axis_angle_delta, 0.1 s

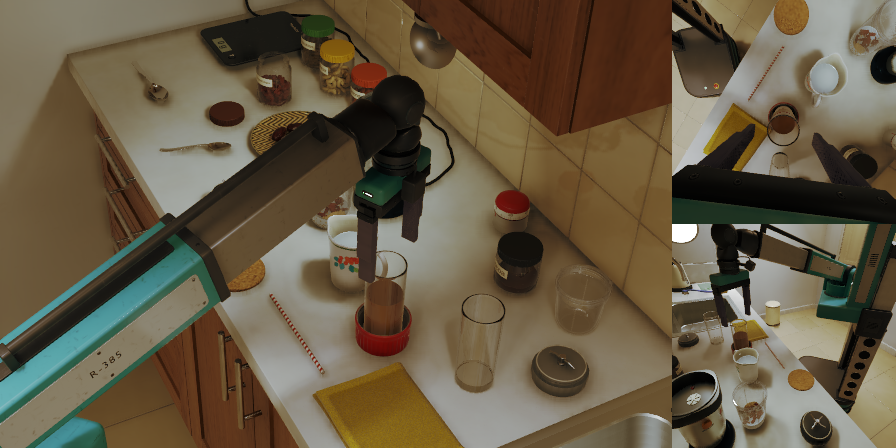R 426 609 1092, 0 0 -100, 31 95 0, 105. Camera 728 -630 2192, -23 74 -64, 95 31 2

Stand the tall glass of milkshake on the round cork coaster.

position: 0.2 -0.2 -2.1; rotation: -0.10 -0.99 0.02 0.1; gripper: 8.5
